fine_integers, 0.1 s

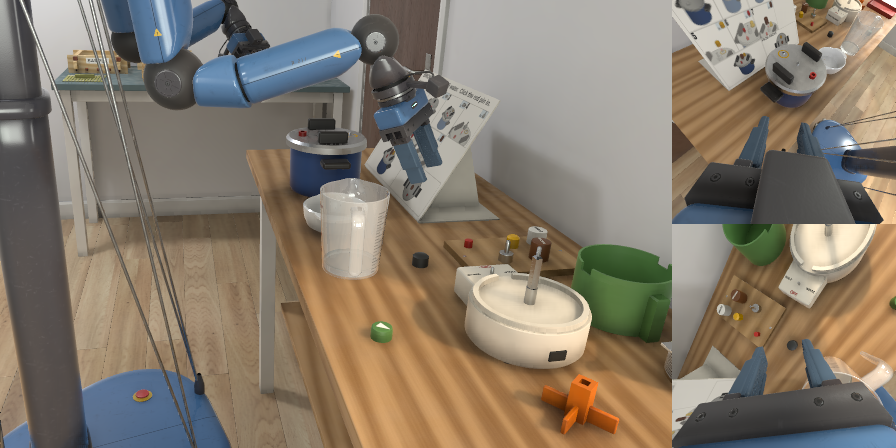R 481 -423 196, 39 -20 -90, -83 -49 -26, 50. L 467 273 238, 28 -69 -67, -93 -37 0, 42. Base. Camera -113 -1240 488, 43 82 -37, 89 -45 5
48140,-42298,19590,-25919,15635,-7036,4989,46734,27289,23782,20805,-14123,9347,4208,0,0,0

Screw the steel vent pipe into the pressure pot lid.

47996,-43746,19420,-27921,13603,-7664,4989,46731,27275,23775,20812,-14124,9344,4207,-13,10,5
